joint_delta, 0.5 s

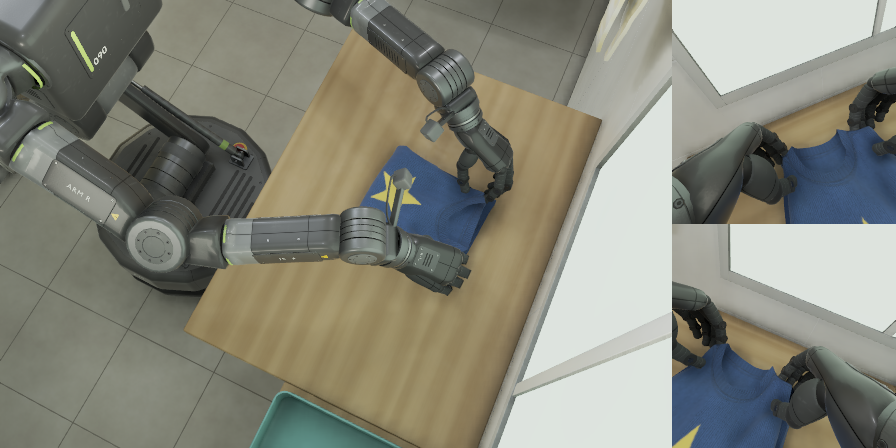R joints 73 8 -46 47 44 -55 31, 743 -54 40, 6 34 -94, 100 2 7, 24, tips 15 28 124, 21 66 125, 4 66 125, -13 67 122, -28 69 109. L joints 74 12 -49 48 47 -53 33, 749 84 41, 8 -34 -94, -100 -2 -7, 24, tips 15 -27 125, 21 -66 125, 4 -66 125, -12 -67 122, -28 -69 109. Torso joints 219. Base. Camera 754 -412 1074, -18 30 -94, 89 45 -3

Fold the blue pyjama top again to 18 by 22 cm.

R509480506443493578466504t500498500i500502500m500502500r500502500l500502500 L507480505446490575466504t500502500i500498500m500498500r500498500l500498500 B500500500
